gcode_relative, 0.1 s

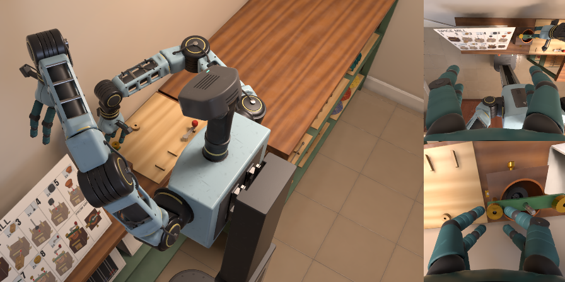R 465 -75 164, 0 0 -100, 11 99 0, 31, tips 19 -23 131, 19 24 131, -19 23 131, -19 -23 131. L 376 212 583, 0 0 -100, 0 -100 0, 112, tips 19 66 131, 19 -66 131, -19 -66 131, -19 66 131. Base. Camera -318 835 1572, 27 -59 -76, -85 -51 9

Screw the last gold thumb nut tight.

T1 G91 G1 X-0.5 Y2.7 Z0.4 A-0.1 B0.0 C8.6 S20.2
